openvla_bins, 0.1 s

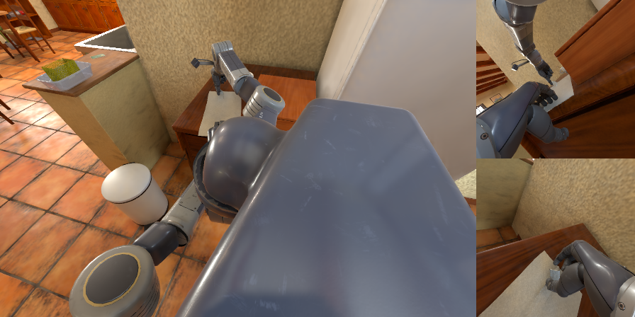R -100 -335 859, -1 62 79, -25 -76 60, 19, tips 15 23 124, 15 70 125, 6 43 75, -10 40 66, -22 39 60. L -49 -77 698, 1 1 100, -2 100 -1, 64, tips 15 -7 124, 21 -86 125, 4 -86 125, -12 -87 121, -27 -89 109. Camera 473, 0 -64 -76

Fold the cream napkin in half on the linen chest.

128 129 129 128 128 128 50 128 128 128 128 128 128 128 128 128 128 128 128 128 128 128 128 128 128 128 128 128 170 128 128 128 128 128 128 128 128 128 128 128 128 128 128 128
